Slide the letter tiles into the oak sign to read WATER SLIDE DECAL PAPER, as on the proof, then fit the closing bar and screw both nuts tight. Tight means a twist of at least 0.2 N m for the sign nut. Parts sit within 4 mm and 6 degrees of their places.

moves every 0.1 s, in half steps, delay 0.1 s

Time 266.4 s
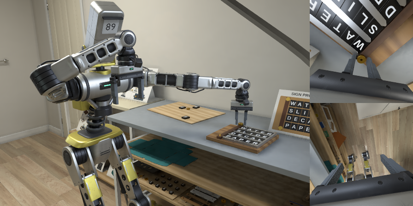C514 R472556487500600500429500430110e412530459 L612620593500600500400500509032e542557578

L500500500500384500500e502500501
L500500500500384500500
L500500500500384500500
L500500500500384500500e500500500
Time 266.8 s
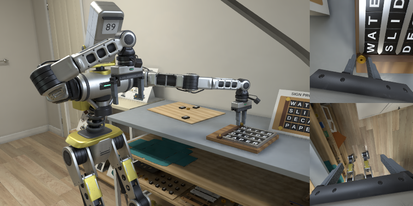C514 R472556487500600500429500430110e412530459 L612620593500600500421500438032e542557578

L500500500500384500500
L500500500500384500500
L500500500500384500500e498500499
L500500500500384500500
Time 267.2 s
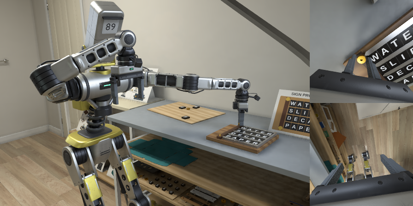C514 R472556487500600500429500430110e412530459 L612620593500600500496500400032e542557578

L500500500500384500500
L500500500500384500500e498498499
L500500500500384500500
L500498500500384500500
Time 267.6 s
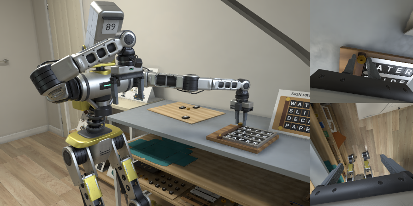C514 R472556487500600500429500430110e412530459 L612620593500600500580500440032e542557578

L499500502500384500500
L500500500501384498500e497496495
L501500498501384498500
L501500498500384500500
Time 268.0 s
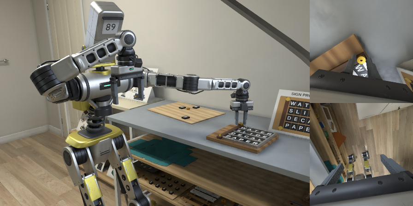C514 R472556487500600500429500429110e412530459 L612620593500600500599500511032e542557578

L500502500500384500500
L500500500500382500500e498496499
L500500500500386500500
L500498500500408500500
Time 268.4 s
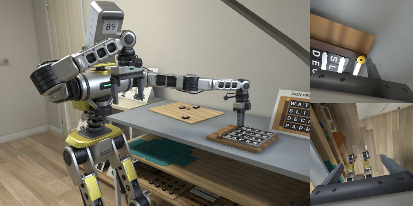C514 R472556487500600500429500430110e412530459 L612620593500600500556500583032e542558578

L499500502500434500500
L500500500501464498500
hold
hold
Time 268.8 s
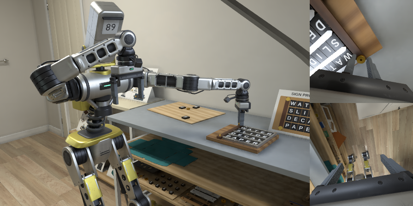C514 R472556487500600500429500430110e412530459 L612620593500600500507500600032e542558577

hold
L500500500499524502481
L500500500499552502500
L500500500500582500500e502494501
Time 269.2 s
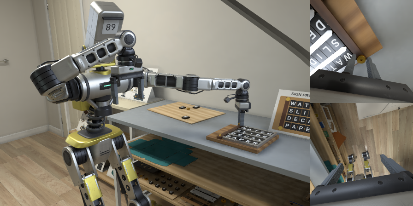C514 R472556487500600500429500430110e412530459 L612620593500600500519500598025e542558578

L500502500500604500500
L500502500500616500500
L500502500500618500500
L500502500500618500500e499496497
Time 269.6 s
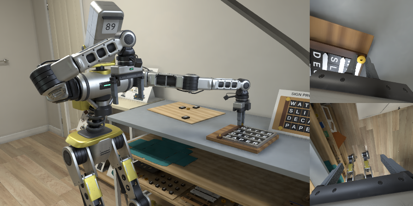C514 R472556487500600500429500430110e412530459 L612620593500600500582500557025e542558578

L500500500500618500500
L500500500500618500500
L500500500500618500500
L500502500500618500500e503494503
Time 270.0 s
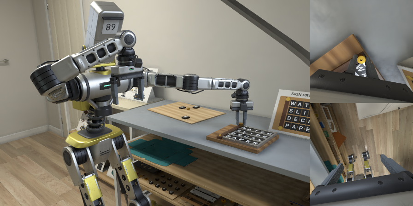C514 R472556487500600500429500430110e412530459 L612620593500600500597500474025e542558577

L500502500500616500500
L500502500502616501500
L500502500502618501500
L500502500500618500500
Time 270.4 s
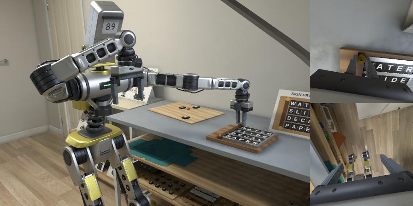C514 R472556487500600500429500430110e412530459 L612620593500600500542500409025e542557578

L500500500499618502500e499496504
L500500500502618501500
L500502500500618500500
L500502500500618500500e498500499
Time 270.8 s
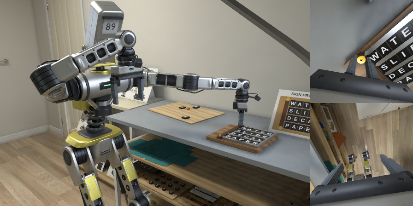C514 R472556487500600500429500430110e412530459 L612620593500600500468500405025e542557578

L499502502502618501500
L499500502502618501500
L500500500500618500500e498494499
L500500500500616500500
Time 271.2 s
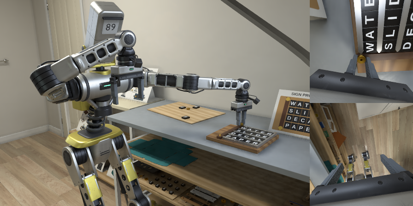C514 R472556487500600500429500430110e412530459 L612620593500600500403500475025e542557578

L500502500500616500500
L499500502500618500500
L499502502500614500500e500494500
L500500500500594500500
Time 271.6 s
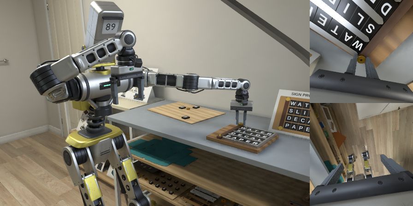C514 R472556487500600500429500430110e412530459 L612620593500600500418500557025e542556578

L500500500500568500500
L500500500500536500500
L500500500500512500500
hold
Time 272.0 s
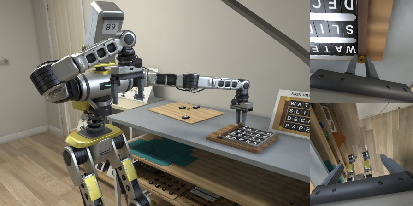C514 R472556487500600500429500430110e412530459 L612620593500600500448500585025e542556578

hold
L500500500500476500514
L500500500500450500508
L500500500500422500500
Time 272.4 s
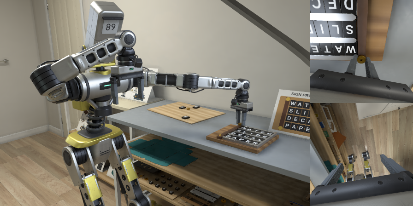C514 R472556487500600500429500430110e412530459 L612620593500600500439500579036e542556578

L500500500500400500500
L500500500500388500500e500500500
L500502500500386500500
L500502500500388500500
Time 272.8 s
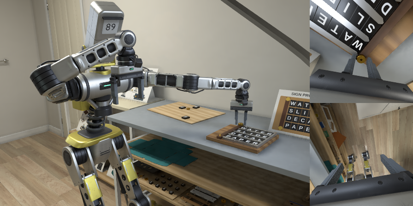C514 R472556487500600500429500429110e412530459 L612620593500600500401500517033e542557578

L500500500500388500500e502496501
L500500500500388500500
L500498500500386500500
L500500500500386500500
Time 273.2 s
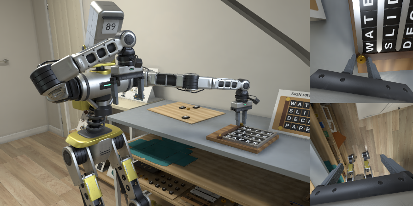C514 R472556487500600500429500430110e412530459 L612620593500600500415500447033e542556578

L501500498500388500500
L500502500500388500500e500500500
L500500500500388500500
L500498500500386500500
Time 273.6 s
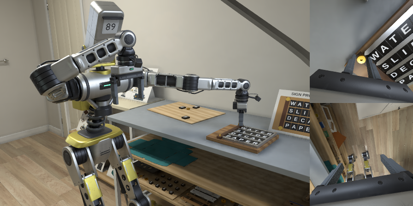C514 R472556487500600500429500430110e412530459 L612621593500600500483500401033e542557578

L500500500500386500500e501498503
L500502500500388500500
L500500500500388500500
L500500500500388500500
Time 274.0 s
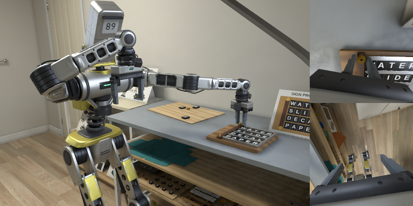C514 R472556487500600500429500429110e412530459 L612620593500600500562500421033e542557578

L500500500500386500500e498496499
L499500502500386500500
L502498501501388498500
L500500500501388498500
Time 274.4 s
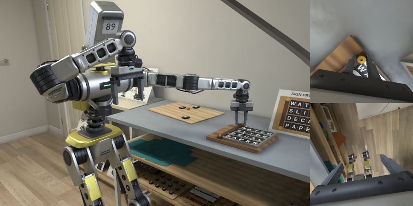C514 R472556487500600500429500430110e412530459 L612620593500600500600500504033e542557578

L500500500500386500500
L500500500500386500500e501498503
L500500500500392500500
L501500498500412500500
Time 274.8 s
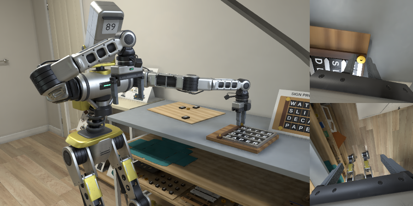C514 R472556487500600500429500429110e412530459 L612620593500600501571500570033e542558578

L500500500500436500500
L499500502501464498500
hold
hold
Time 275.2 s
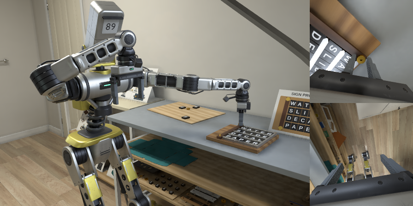C514 R472556487500600500429500430110e412530459 L612620593500600500529500596033e542558578

hold
L501502498499524502480
L501500498499550502500e501494504
L500500500500578500500
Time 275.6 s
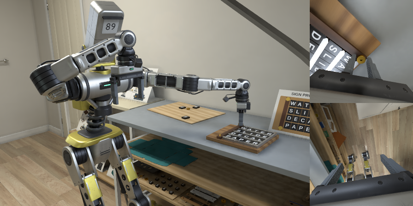C514 R472556487500600500429500430110e412530459 L612621593500600500535500594031e542558578

L500500500500600500500
L500500500500610500500
L500500500500612500500e502496501
L500500500500612500500
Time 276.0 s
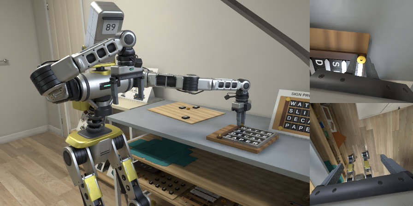C514 R472556487500600500429500430110e412530459 L612621593500600500586500551025e542558578

L500500500500612500500
L500500500500612500500
L500500500500612500500e502496501
L500500500500612500500
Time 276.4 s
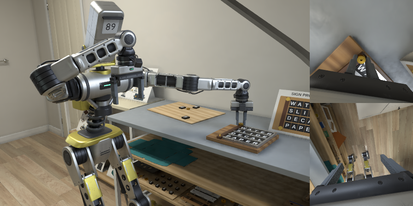C514 R472556487500600500429500430110e412530459 L612621593500600500596500471025e542558578

L500500500500612500500
L500500500500612500500
L500500500500612500500e503492503
L500500500502612501500
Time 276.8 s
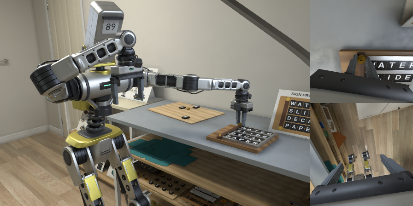C514 R472556487500600500429500430110e412530459 L612621593500600500543500410025e542558578

L500500500502612501500
L500500500502612501500
L499500502502612501500
L499500502500612500500e500494500
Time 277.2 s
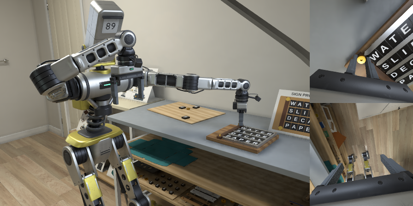C514 R472556487500600500429500430110e412530459 L612621593500600500453500412025e542557578

L500500500500612500500
L500500500502612501500
L500500500502612501500
L500500500500612500500e498494499
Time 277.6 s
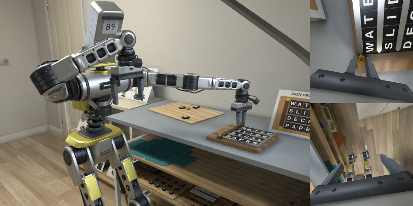C514 R472556487500600500429500430110e412530459 L612621593500600500403500476025e542557578

L499500502500612500500
L499500502500612500500
L500500500500608500500
L500500500500590500500
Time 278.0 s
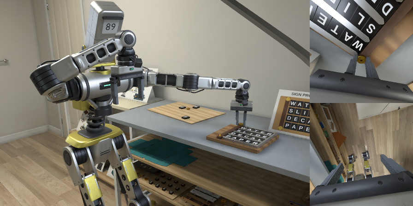C514 R472556487500600500429500430110e412530459 L612621593500600500411500546025e542556578

L500500500500566500500
L500500500500536500500
hold
hold
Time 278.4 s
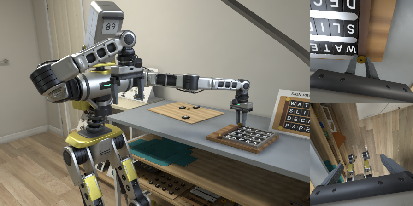C514 R472556487500600500429500430110e412530459 L612621593500600500444500583025e542557578

L500500500500476500515e500494500
L500500500500448500507
L500500500500416500500
L500500500500394500500
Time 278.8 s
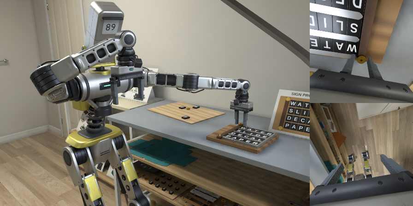C514 R472556487500600500429500430110e412530459 L612621593500600500431500572032e542556578

L500500500500386500500e498500499
L500500500500384500500
L500500500500382500500
L500500500500382500500e503496503
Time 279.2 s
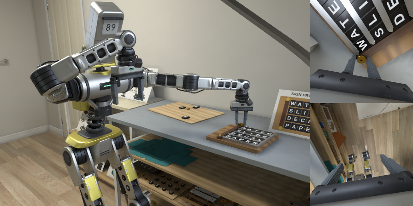C514 R472556487500600500429500430110e412530459 L612621593500600500401500488032e542557578

L500500500500382500500
L500500500500382500500
L500502500500382500500
L500500500500384500500
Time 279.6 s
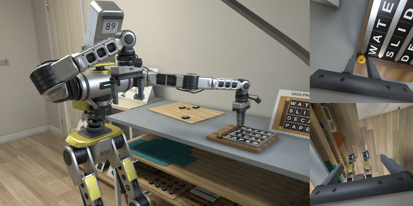C514 R472556487500600500429500430110e412530459 L612621593500600500437500422032e542557578

L500498500500384500500e498498499
L500498500500382500500
L500500500500382500500
L500502500500382500500e501498503
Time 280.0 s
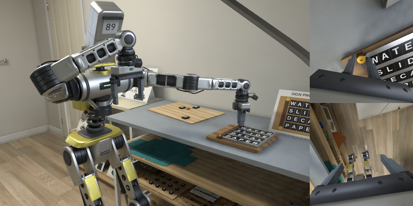C514 R472556487500600500429500430110e412530459 L612621593500600500529500404032e542558578

L500500500501382498500
L500498500501382498500
L500500500500384500500
L500500500498384499500
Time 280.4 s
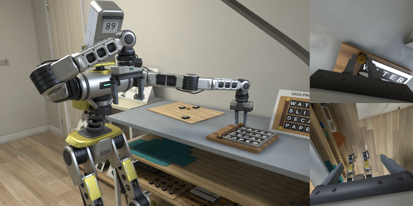C514 R472556487500600500429500430110e412530459 L612621593500600501587500451032e542558578

L500502500500382500500e498496499
L500500500500382500500
L502498501500382500500
L500500500500386500500
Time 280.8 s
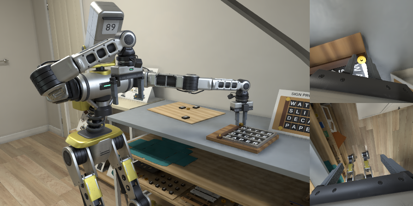C514 R472556487500600500429500430110e412530459 L612621593500600500589500545032e542558578

L500502500500408500500
L500500500500434500500e496494499
L500500500500464500500
L500500500500486500500
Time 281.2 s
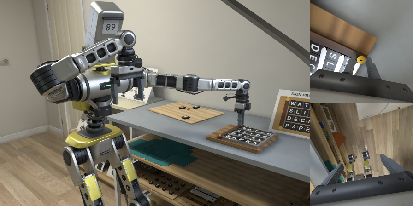C514 R472556487500600500429500429110e412530459 L612621593500600500547500588032e542557578

hold
hold
L500498500500524500481
L500498500500550500500
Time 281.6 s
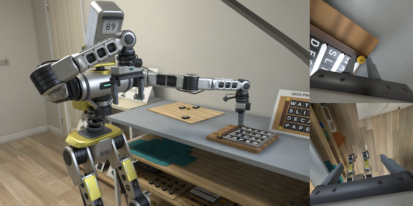C514 R472556487500600500429500430110e412530459 L612621593500600500544500590032e542558578

L500500500500578500500
L500500500500600500500
L500500500500610500500e497496497
L500500500500612500500
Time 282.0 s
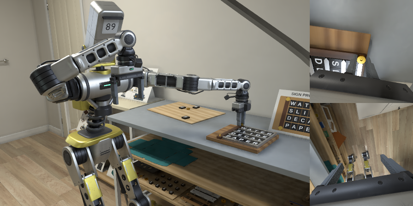C514 R472556487500600500429500430110e412530459 L612621593500600500589500545024e542558578

L500500500500612500500
L500500500500610500500
L500500500500610500500e500492500
L500500500500612500500
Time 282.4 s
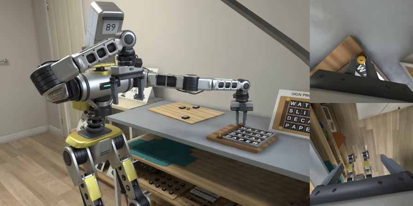C514 R472556487500600500429500430110e412530459 L612621593500600500594500465024e542557578

L500500500500612500500
L500500500500612500500
L500500500500612500500
L500500500500612500500e500496500
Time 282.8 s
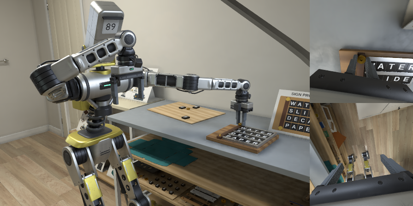C514 R472556487500600500429500430110e412530459 L612621593500600500538500407024e542558578

L500500500500610500500
L500500500500610500500
L500500500500612500500
L499500502502612501500e500496500
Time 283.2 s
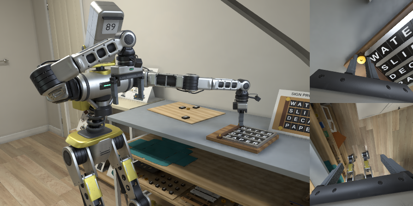C514 R472556487500600500429500430110e412530459 L612621593500600500467500405024e542557578

L499500502502612501500
L499500502500612500500
L500500500500612500500
L500500500500608500500e498494499
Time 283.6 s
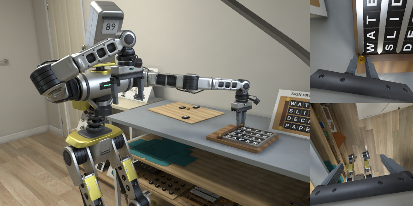C514 R472556487500600500429500430110e412530459 L612621593500600500405500469025e542557578

L500500500500590500500
L501500498500566500500
L500500500500536500500
L500500500500514500500
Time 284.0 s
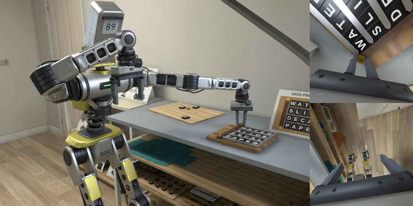C514 R472556487500600500429500430110e412530459 L612621593500600500403500523025e542557578

hold
hold
L500500500500512500500
L500500500500524500500
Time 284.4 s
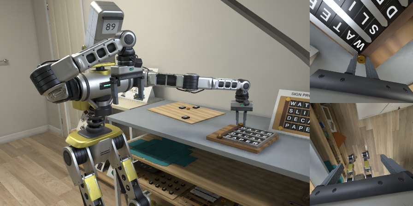C514 R472556487500600500429500430110e412530459 L612621593500600500404500529025e542557578

L500500500500528500500
L500500500500528500500
L500500500500526500500
L500500500500526500500
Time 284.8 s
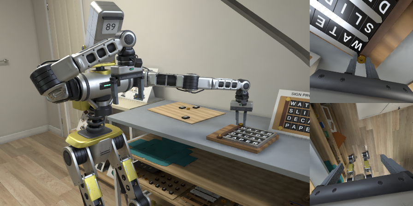C514 R472556487500600500429500430110e412530459 L612621593500600500410500545025e542557578

L500500500500526500500
L500500500500526500500
L500500500500526500500
L500500500500524500500
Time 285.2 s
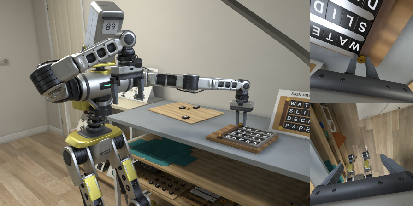C514 R472556487500600500429500430110e412530459 L612621593500600500422500562025e542557578

L500500500500526500500e498494499
L500500500500528500500
L500500500500528500500
L500500500500526500500
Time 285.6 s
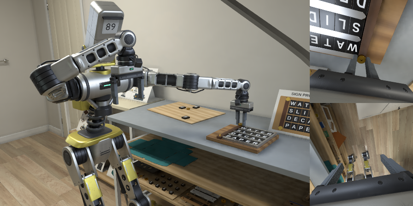C514 R472556487500600500429500430110e412530459 L612621593500600500433500574025e542556578

L500500500500516500500
hold
hold
L500500500500502500515
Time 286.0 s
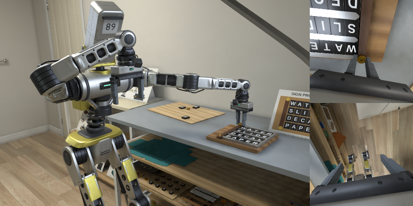C514 R472556487500600500429500430110e412530459 L612621593500600500441500581025e542556578

L500500500500502500507
hold
hold
L500498500
